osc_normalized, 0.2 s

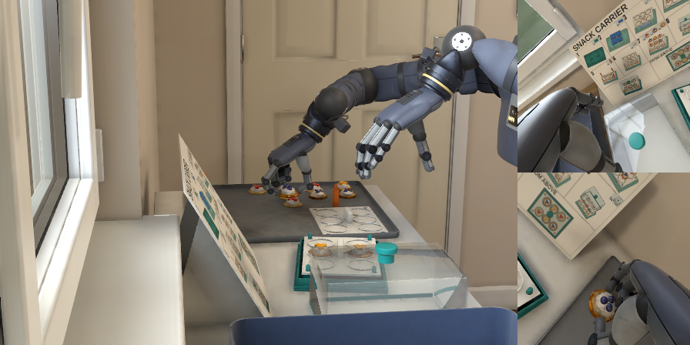R 601 -124 880, 1 -1 -100, 99 11 1, 25, tips 16 19 107, 17 73 108, 6 45 64, -10 42 57, -22 41 52. L 534 320 1052, 0 0 -100, -100 0 0, 96, tips 15 12 123, 21 -106 124, 4 -106 125, -13 -107 122, -28 -104 102. Base. Camera 1061 1617 1411, -21 -94 -26, -98 22 0

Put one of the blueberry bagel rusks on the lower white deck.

[-0.004, 0.303, -0.005, 0.001, 0.001, -0.055, 0.80, 0.000, 0.000, 0.000, 0.000, 0.000, 0.000, 0.000, 0.000, 0.000, 0.000, 0.000, 0.000, 0.000, 0.000, 0.000, 0.000, 0.000, 0.000, 0.000, 0.000, 0.000, -1.00, 0.000, 0.000, 0.000, 0.000, 0.000, 0.000, 0.000, 0.000, 0.000, 0.000, 0.000, 0.000, 0.000, 0.000, 0.000, 0.000, 0.000, 0.000]
